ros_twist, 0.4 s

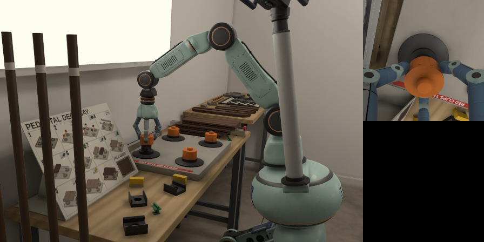R 496 43 105, 0 0 -100, -99 14 0, 52, tips 0 -33 146, 29 17 146, -30 18 146. Base. Camera -111 1304 499, 33 -92 -22, -94 -35 5

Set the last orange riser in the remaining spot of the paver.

twist: {linear: {x: -0.001, y: 0.000, z: -0.041}, angular: {x: 0.00, y: 0.01, z: -0.36}}
gripper: {position: 0.037}
thumb: {thumb_x: 0.000, thumb_y: 0.000, thumb_z: 0.000}
index: {index_x: 0.000, index_y: 0.000, index_z: 0.000}
middle: {middle_x: 0.000, middle_y: 0.000, middle_z: 0.000}
cmd_vel: {linear: {x: 0.000, y: 0.000}, angular: {z: 0.000}}
